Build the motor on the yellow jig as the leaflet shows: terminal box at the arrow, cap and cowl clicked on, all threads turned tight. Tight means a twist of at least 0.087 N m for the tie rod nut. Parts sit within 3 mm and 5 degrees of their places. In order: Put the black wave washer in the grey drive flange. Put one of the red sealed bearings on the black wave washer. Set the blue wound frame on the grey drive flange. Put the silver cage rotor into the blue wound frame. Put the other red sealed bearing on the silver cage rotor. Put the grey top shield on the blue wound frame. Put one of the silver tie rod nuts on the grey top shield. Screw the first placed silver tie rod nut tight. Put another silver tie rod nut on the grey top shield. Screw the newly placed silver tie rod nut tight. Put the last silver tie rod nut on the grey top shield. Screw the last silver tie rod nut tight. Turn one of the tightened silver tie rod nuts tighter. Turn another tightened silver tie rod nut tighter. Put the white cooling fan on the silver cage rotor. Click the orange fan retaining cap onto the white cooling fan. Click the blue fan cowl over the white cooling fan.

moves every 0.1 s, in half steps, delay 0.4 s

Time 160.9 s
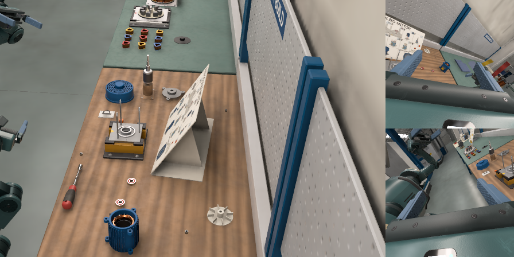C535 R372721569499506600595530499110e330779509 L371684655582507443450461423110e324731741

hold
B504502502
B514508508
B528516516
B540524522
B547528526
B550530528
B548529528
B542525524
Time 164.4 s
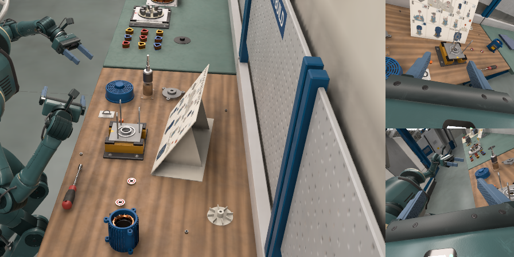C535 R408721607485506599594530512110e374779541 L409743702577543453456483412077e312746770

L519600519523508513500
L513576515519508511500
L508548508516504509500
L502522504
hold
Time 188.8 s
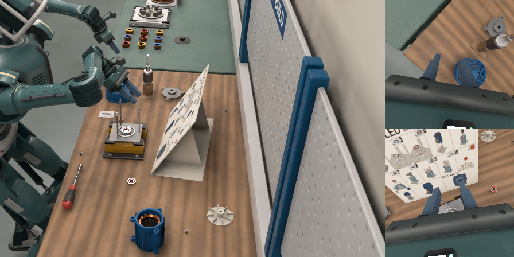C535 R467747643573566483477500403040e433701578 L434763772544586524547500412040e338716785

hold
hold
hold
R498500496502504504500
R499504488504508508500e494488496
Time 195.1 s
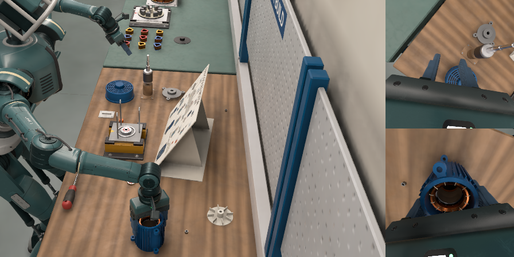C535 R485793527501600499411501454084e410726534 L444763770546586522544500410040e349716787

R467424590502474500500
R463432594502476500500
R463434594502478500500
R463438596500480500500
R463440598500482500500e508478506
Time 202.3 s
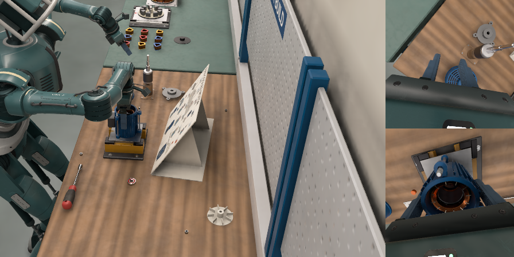C535 R452778654501600500498500400100e440715580 L443763770546586522544500410040e349716787

R500462500 L517484483500512500494
R500438500 L534470468500516500500
R500422500 L549460455500518500494
R502422496500502498500 L559454443500520500500
R503434486500504494500 L564454437500520500497
R504450466499506488500 L559462441500518500500
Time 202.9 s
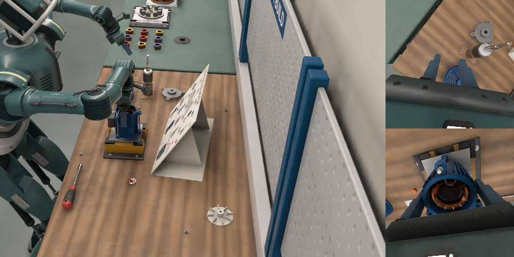C535 R452773654501600500498500400100e439711579 L446761768547586520539500408034e353717788

R505466446499508486500 L549474451500518500500
R508480420499508484500 L534488466500516500500
R509488400499508484500 L521498479500512498500
R508496390499508486500e449496403 L509502490
R508502390499508488500 L502502496500502500500
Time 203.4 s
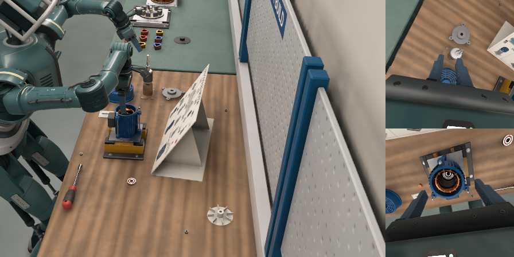C535 R453757650506600500496500400100e437704576 L460751754549586512524500403026e373722789

R508506390497508488500
R508508388497508490500
R508510388497506490500
R506512388497506490500
R506514390497506490500
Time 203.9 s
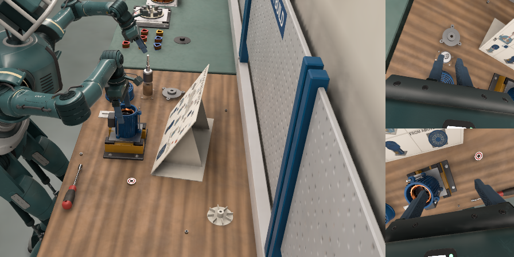C535 R455754623520598499488501401100e422704549 L465750749550586507515500401026e380724788

R506514390497506490500
R508514390497508488500
R508514390497508488500
R508516390497508488500
R508516390497508486500
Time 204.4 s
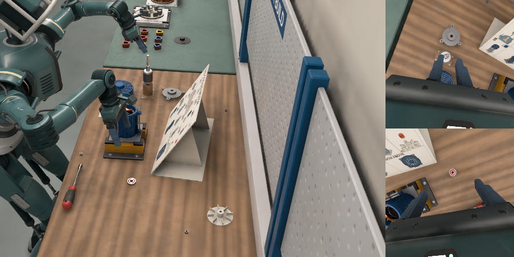C535 R457757596529596496483501402100e406710533 L465750749550586507515500401026e380724788

R508516396495510484500
R507514408495510484500
R505508436495508486500
R504504462497506488500
R503502484498504492500
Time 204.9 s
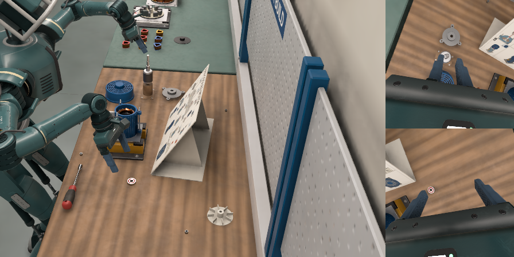C535 R459761565540591490475501403100e378720521 L465750749550586507515500401026e380724788

hold
hold
hold
L508508506
L518518509
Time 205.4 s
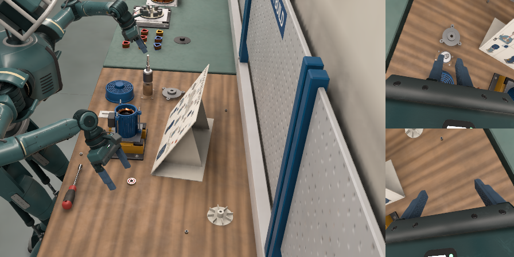C535 R460763552549586486470501405100e371722520 L465750749550586507515500401026e380724788

L518524509
L514524507
L508522504
L506522502
L504522500
L504522500
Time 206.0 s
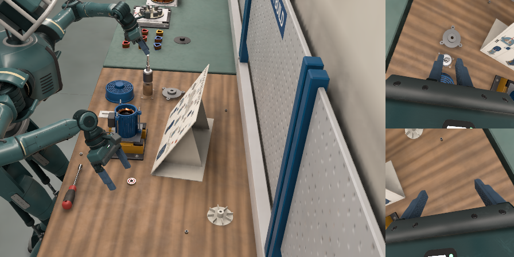C535 R461763553549586485470501405100e371722520 L467753750550586507515500401026e381725788

L502522500
L502520500
L502512500
hold
hold
